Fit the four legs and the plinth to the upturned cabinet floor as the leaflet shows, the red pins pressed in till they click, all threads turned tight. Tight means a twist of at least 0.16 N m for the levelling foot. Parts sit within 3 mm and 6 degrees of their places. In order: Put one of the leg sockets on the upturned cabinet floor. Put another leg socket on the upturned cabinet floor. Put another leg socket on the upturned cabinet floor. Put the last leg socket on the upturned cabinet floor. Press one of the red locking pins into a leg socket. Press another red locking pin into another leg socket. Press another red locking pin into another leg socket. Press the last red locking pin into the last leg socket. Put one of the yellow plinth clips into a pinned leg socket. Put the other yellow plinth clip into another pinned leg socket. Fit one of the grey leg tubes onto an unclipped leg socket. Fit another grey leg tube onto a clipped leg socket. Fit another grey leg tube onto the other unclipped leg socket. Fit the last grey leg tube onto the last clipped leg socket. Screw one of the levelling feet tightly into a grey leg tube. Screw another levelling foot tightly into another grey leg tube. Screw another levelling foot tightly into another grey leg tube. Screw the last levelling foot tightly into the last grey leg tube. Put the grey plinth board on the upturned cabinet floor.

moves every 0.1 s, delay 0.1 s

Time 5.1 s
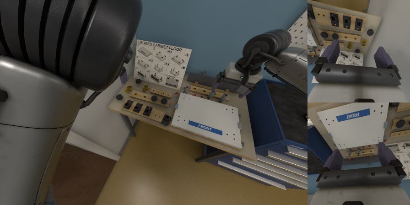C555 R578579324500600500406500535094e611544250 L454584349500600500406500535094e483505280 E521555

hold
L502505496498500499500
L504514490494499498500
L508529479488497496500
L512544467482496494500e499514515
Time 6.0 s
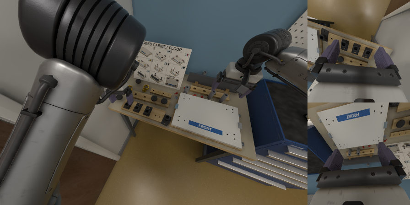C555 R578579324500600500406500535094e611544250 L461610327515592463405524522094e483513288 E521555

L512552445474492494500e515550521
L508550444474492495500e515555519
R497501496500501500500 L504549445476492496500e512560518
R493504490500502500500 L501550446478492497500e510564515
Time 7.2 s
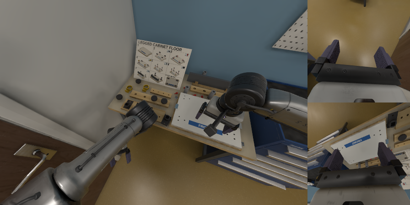C555 R556593292500600500419500559094e620547240 L452677262524539411404526486094e490590301 E521555

R476516463500509500500 L457554466500518503500
R483510475500506500500 L454554469502520502500
R491506487499504501500 L453555474504523500500e486549474
L452556479505526499500e485546471
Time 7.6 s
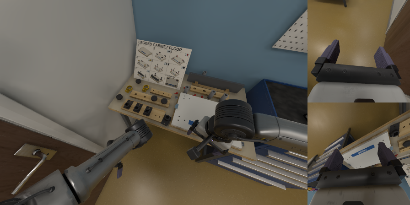C555 R548599278500600500427500568094e620547240 L433701248498540408403523512094e485615292 E521555

R499500499500500500500 L452558484506529497500
R500500500 L453561489507532494500
L457564495509535491500
L462568501511538489500
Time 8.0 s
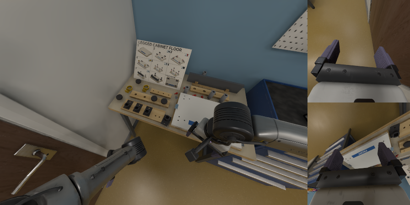C555 R547599278500600500427500568094e620548240 L412726241463548421420526553094e478635278 E521555

L473570508512539485500
L486570511513539482500e478528461
L502566514514539480500e478521468
L516562514514538478500e477518470
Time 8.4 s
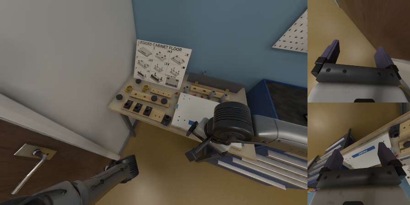C555 R547599278500600500427500568094e620548241 L402755243441569458467527591094e468649259 E521555

L521545511511528481500e482513476
L514522506506513490500e492506488
L505505505502504497500
L501500504
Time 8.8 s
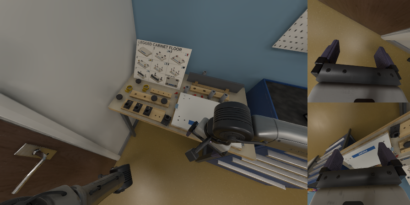C555 R547599278500600500427500568094e620548241 L408771246448584486504519598094e461655250 E521555

hold
hold
hold
hold
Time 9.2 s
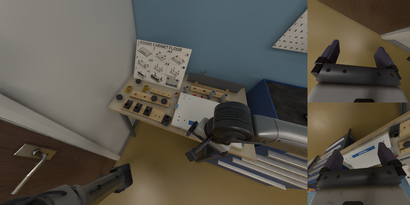C555 R547599278500600500427500568094e620548241 L408770247448584486504519598094e461655250 E521555

Le498499504
hold
Le497499507
hold
